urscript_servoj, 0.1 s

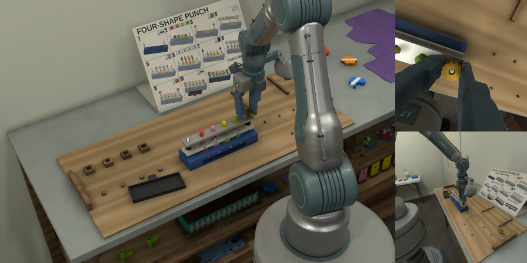R joints 25 23 114 0 42 161, 468 -206 114, 1 0 -100, -12 -99 0, 28. Torso joints 191. Base. Camera -482 761 1174, 60 -47 -65, -64 -77 -4
servoj([0.4405, 0.4100, 1.9924, 0.0038, 0.7292, 2.8136])
rq_move(177)
set_torso([0.191])
set_base([0.000, 0.000, 0.0000])

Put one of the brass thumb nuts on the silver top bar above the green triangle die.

servoj([0.4398, 0.4108, 1.9915, 0.0035, 0.7319, 2.8306])
rq_move(255)
set_base([0.000, 0.000, -0.0001])
